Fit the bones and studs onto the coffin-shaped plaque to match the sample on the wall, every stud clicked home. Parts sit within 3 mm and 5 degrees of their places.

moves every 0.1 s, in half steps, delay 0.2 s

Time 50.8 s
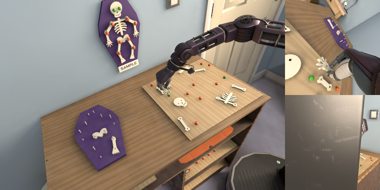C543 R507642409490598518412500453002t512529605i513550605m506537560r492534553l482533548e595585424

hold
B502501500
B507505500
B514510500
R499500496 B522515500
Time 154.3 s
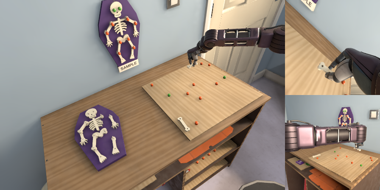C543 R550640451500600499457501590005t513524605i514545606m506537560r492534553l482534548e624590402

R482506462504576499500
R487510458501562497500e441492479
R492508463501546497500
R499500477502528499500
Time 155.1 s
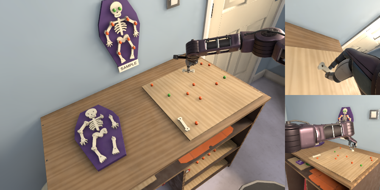C543 R545642442499600500524500597005t513524605i514545606m506537560r492534553l482534548e604587396

hold
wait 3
R504498499
hold
hold
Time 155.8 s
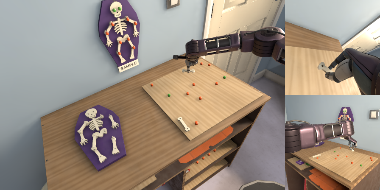C543 R545642442500600500524500597005t513524605i514545606m506537560r492534553l482534548e603587396

hold
hold
B504503500
B510507500
B517512500
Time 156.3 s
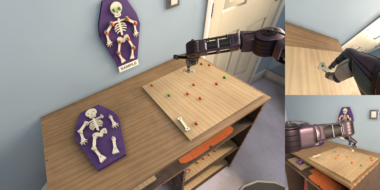C543 R545642442499600500524500597005t513524605i514545606m506537560r492534553l482534548e603587396

R496498495 B524517501
B530522501
B536526500
B542530500
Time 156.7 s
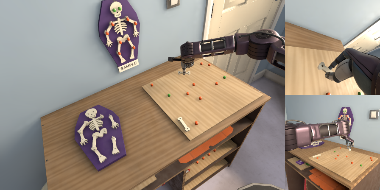C543 R536642438499600500524500597005t513524605i514545606m506537560r492534553l482534548e597587392

B547533501
B550536501
B554538501
B557541501
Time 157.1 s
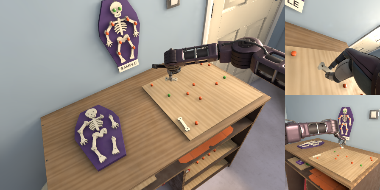C543 R516642426499600500524500597005t513524605i514545606m506537560r492534553l482534548e578587382

B558542501
B559542501
B559541501
B558541501
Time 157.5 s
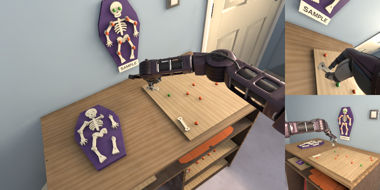C543 R490642412500600500523500597005t513524605i514545606m506537560r492534553l482534548e552587367

B555540501
B552538501
B550535501
B544531501
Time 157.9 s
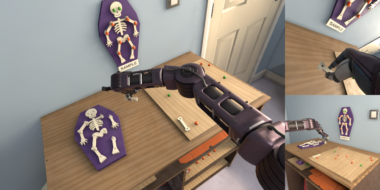C543 R463642397500600500523500597005t513524605i514545606m506537560r492534553l482534548e526587353

B540528501
B533524500
B528520500
B521515500
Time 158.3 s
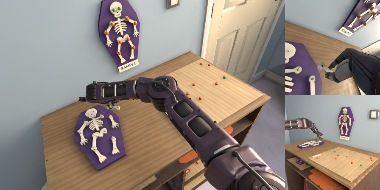C543 R441642385500600500523500597005t513524605i514545606m506537560r492534553l482534548e501587339

B514510500
B507505500
hold
hold
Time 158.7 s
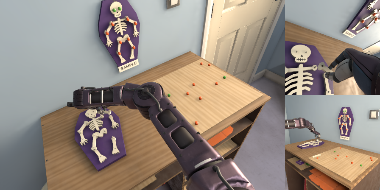C543 R434642381500600500523500597005t513524605i514545606m506537560r492534553l482534548e494587335

hold
hold
R497510503498500501500
R494522508
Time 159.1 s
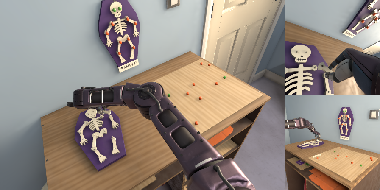C543 R435642381499600500523500597005t513524605i514545606m506537560r492534553l482534548e494587335

R495530510497500499500e476506491
R498528507
R499520503
R502514499
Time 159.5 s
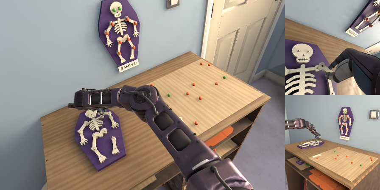C543 R434647383500600498523501597005t513524605i514545606m506537560r492534553l482534548e491588334

hold
hold
hold
R502506499497502503500
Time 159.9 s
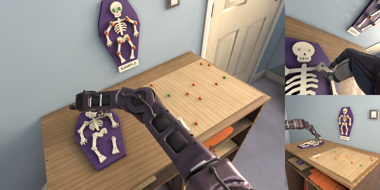C543 R433649383500600498523501597005t513524605i514545606m506537560r492534553l482534548e489589333

R503514501
R502516499496502501500
R501510497498500501500
hold
hold
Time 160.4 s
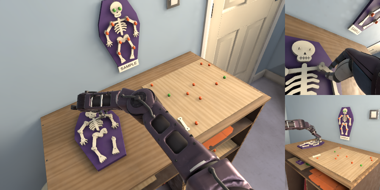C543 R433651383499600496524504597005t513524605i514545606m506537560r492534553l482534548e489590333

Rt500503499i500498499
Rt500501500i500499500
Rt500499500i500501500
Rt500497500i500503500
Rt500495500i500505500
Rt500487500i499519499m500500501r500500501l500500501
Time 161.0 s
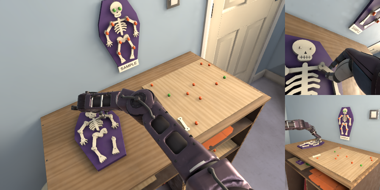C543 R433652383499600496524504597006t513523605i514546606m506537560r492534553l482534548e489590333

Rt500492499i499516499m500500502r500500502
Rt500498499i499511499
Rl500500501
Rt500502500
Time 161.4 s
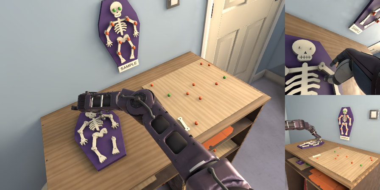C543 R433652383499600496524504597022t513514605i513560606m506537561r492534554l482534548e489590333

R501494497m500500501
R501480497l501499501
R503462497500498500500
R513440496500490500500
R527426492500478500500
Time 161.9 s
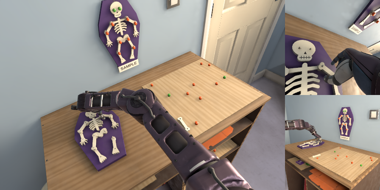C543 R433650383499600496524504597022t513516604i513563605m506537562r492534555l482533550e490589333

R555438487503454501500e611470541
R580464481503434501500
R607490473501422502500
R620496469501422502500
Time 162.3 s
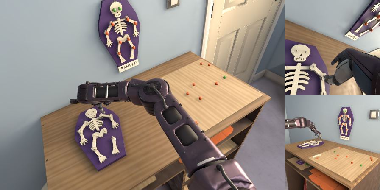C543 R440638382499600497503503600022t513516604i513563605m506537562r492534555l483533550e510584340

R632500465501428502500
R639500463501436502500
R644500463500442500500
R642500466502446499500
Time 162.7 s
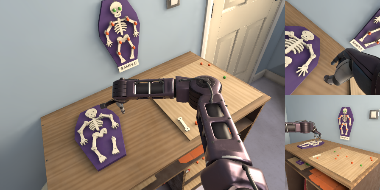C543 R460637377499600498459502591022t513516604i513563605m506537562r492534555l483533550e537592341

R640500467502440499500
R637500470500432500500e615522418
R628500473499424498500e586520427
R612502477500420500500e558514444
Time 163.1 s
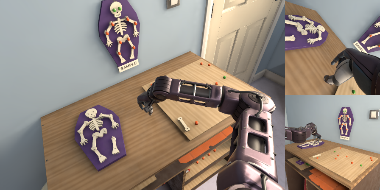C543 R488637370499600499427500569022t513516604i513563605m506537562r492534555l483533550e567601329

R591502482500418500500e536490468
R576500487500418500500e520462490
R566506490500418500500e504452507
R560518490500420500500e497452511
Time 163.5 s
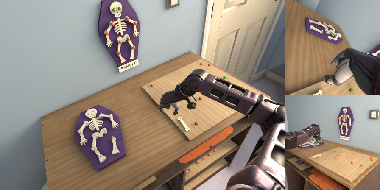C543 R511638365500600500403500523022t513516604i513563605m506537562r492534555l483533550e581603316

R546538492500438500500e489462518
R530550495500458500500e485472519
R514540498499480498500e488484514
R504520499e492486509
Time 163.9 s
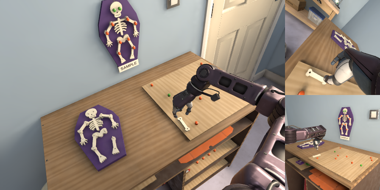C543 R522642363499600500404499473022t513516604i513563605m506537562r492534555l483533550e581595318

R499506498e495492506
R499500498502500499500
hold
hold
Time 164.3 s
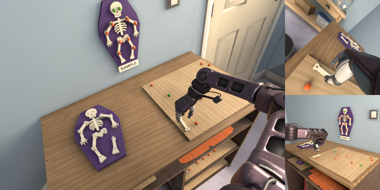C543 R525647363500600500407500464022t513516604i513563605m506537562r492534555l483533550e580592319

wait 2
R496498499
R495500497
R495500497
hold
R497498499
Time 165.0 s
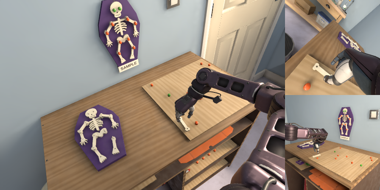C543 R524647363500600501407500464022t513516604i513563605m506537562r492534555l483533550e580592319

hold
R497502499t500505500i500496500
R497512499e492494509
R497526499497500499500i500496500e490490509
R497538499t500504500i500496500e492498507
R497540499t500504500i500496500
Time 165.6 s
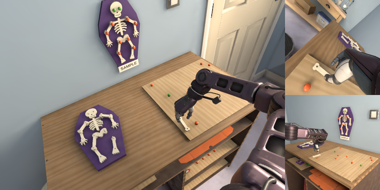C543 R524650363500600500407500464016t513520604i513559605m506537562r492534555l483533550e579591320

R497526499i500496500
R499512498t500504500i500496500
Rt499504500i500496500
Ri500496500
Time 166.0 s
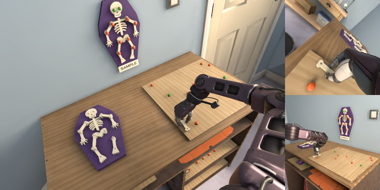C543 R524655363500600499407500464010t513523604i513555605m506537562r492534555l483533550e578592321

Rt499504500i500495500
Rt500504500i500495500
Rt500504500i500495500
Rt500502499i500498499
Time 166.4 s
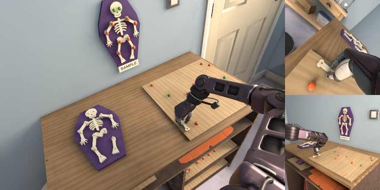C543 R524655363500600499407500464004t512527605i513551605m506537562r492534555l483533550e578592321

Rt501504498i501496498m500500498r500500499l500500499
Rt501506498i501494498m500500497r500500498l500500498
hold
R497498497m500500498r500500498l500500498
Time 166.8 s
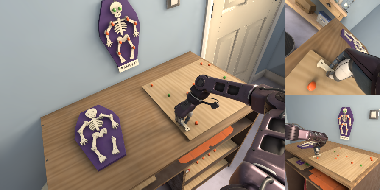C543 R524655363500600499407500464003t512528604i513549605m506537562r492534555l482533550e578592321

hold
hold
R497486499i501495499m500500499r500501499l500501499
R497472499t500505499
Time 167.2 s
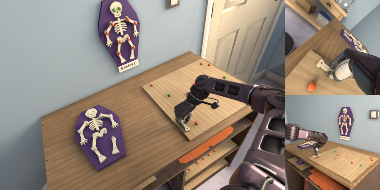C543 R524655363500600499407500464002t512528604i513549606m506537559r492534553l482533547e578592321

R493450498t500504499i500496499
R480438496500498500500l500500501
R445432492500492500500m500500501r500500501
R408436489500486500500
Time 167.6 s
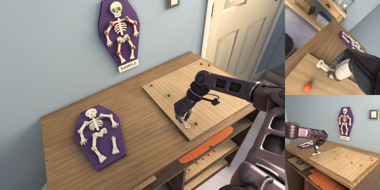C543 R523649363500600500407500464002t512528604i513549606m506537558r492535552l482534547e579590321

R378456486500482500500
R366478485500478500500
R361492485500478500500
R361498485500478500500
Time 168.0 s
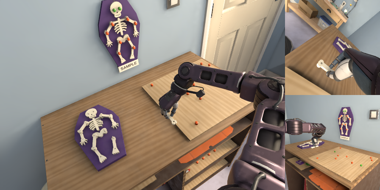C543 R502638361500600500412500453003t512528604i513549606m506537559r492535553l482534548e568586329

R361498483501478502500
R361498483501478502500
R361498483501478502500
R363502484500480500500
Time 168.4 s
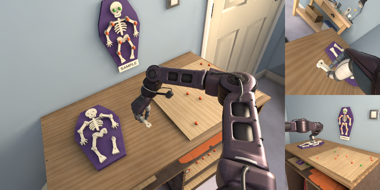C543 R478638359500600499419500442003t512528604i513549606m506537559r492535553l482534548e553587337

R365510484500480500500
R374518485501480502500
R404530488503484501500e386510492
R439538492503490501500
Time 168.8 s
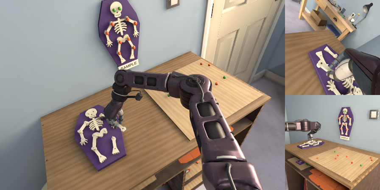C543 R451639356501600498428500431003t512528604i513549606m506537559r492535553l482534548e526589342

R472530496
R491516499
hold
hold
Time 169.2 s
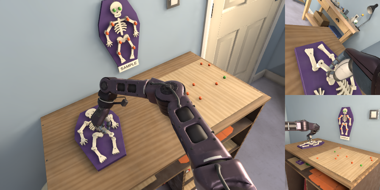C543 R440645355501600499433500426003t512528604i513549606m506537559r492535553l482534548e509591340

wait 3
R504498499
hold
R503498497
hold
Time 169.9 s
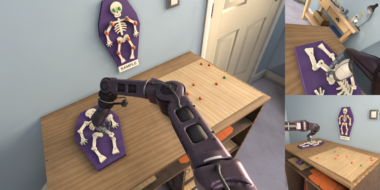C543 R440645355500600499432500426003t512528604i513549606m506537559r492535553l482534548e509591340

hold
hold
R501502497499502503500
R502506499495504506500
R502510499
